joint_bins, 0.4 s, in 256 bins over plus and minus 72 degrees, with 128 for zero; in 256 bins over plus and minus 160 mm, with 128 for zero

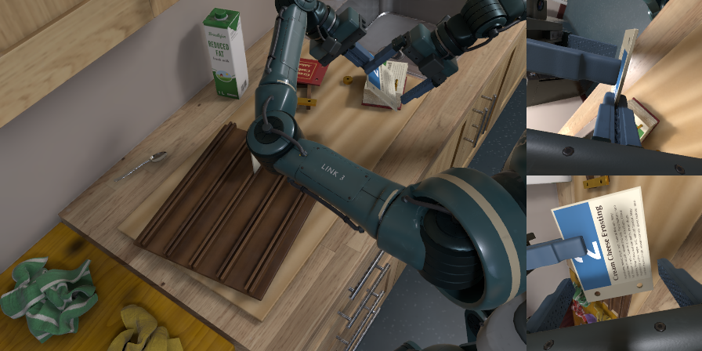R joints 101 33 -93 115 -101 49 -59, 451 40 206, 36 61 -71, -36 -61 -70, 101. L joints 85 24 -68 65 122 -96 16, 507 50 217, -35 -61 -71, 37 61 -70, 2. Torso joints 438. Base. Camera -187 559 878, 61 -22 -76, -43 -90 -8

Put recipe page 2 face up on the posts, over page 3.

126 126 127 126 124 127 130 195 128 128 128 128 128 128 128 1 128 128 128 128
